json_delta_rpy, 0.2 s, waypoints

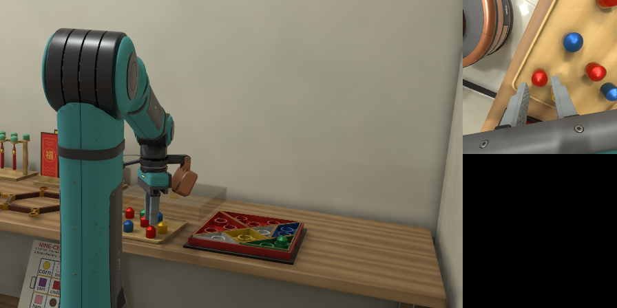R 460 236 56, 0 0 -100, 53 85 0, 31. Camera -536 -620 468, 83 53 -18, 54 -84 7

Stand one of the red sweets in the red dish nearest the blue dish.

{"arm": {"position": {"x": 0.3, "y": -0.4, "z": -5.1}}}
